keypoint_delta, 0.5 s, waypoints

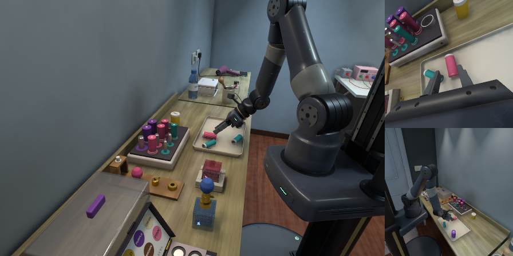R 132 487 889, -71 71 6, 25 17 95, 42. Base. Camera 1344, 2 48 88, 100 -4 0

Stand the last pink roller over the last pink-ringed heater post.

R500530500505503522494495482 B500500500
